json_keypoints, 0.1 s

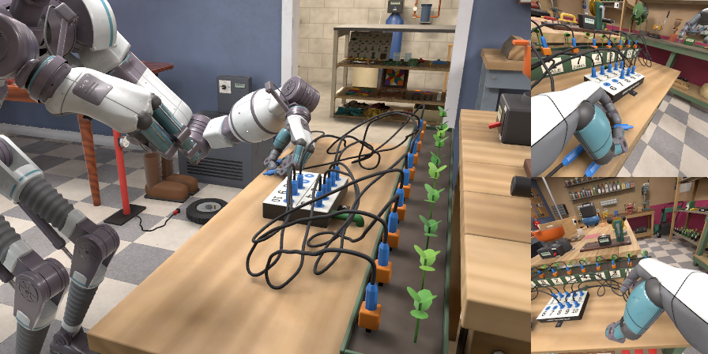R 702 -296 196, 17 62 -76, 97 -25 1, 50, tips 21 9 154, 21 106 155, 9 55 93. L 716 128 0, -37 -53 -76, -82 57 0, 0, tips 25 -41 133, 27 -68 135, 9 -54 91. Base. Camera 1084 -857 409, -35 86 -37, 93 37 0
{"right": {"points": [681.6, -371.2, 287.5, 667.9, -287.4, 195.7, 736.0, -305.1, 196.3], "thumb": [21.4, 9.4, 153.6], "index": [21.4, 106.0, 154.8], "middle": [8.6, 54.5, 92.9]}, "left": {"points": [759.9, 192.2, 91.9, 707.9, 134.2, 0.1, 724.3, 122.8, 0.1], "thumb": [24.7, -41.3, 133.0], "index": [27.4, -68.4, 135.0], "middle": [8.7, -54.2, 91.3]}, "base": [0.0, 0.0, 0.000]}

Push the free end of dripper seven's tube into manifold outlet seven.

{"right": {"points": [681.7, -371.2, 287.5, 668.2, -287.5, 195.6, 736.0, -305.1, 196.3], "thumb": [21.9, 9.0, 153.2], "middle": [8.6, 54.6, 92.3]}, "left": {"points": [759.9, 192.1, 91.3, 707.8, 134.1, -0.4, 724.4, 122.5, -0.3], "thumb": [25.6, -52.1, 128.1], "index": [29.3, -58.6, 129.5], "middle": [8.7, -54.1, 87.4]}, "base": [0.0, 0.1, 0.000]}
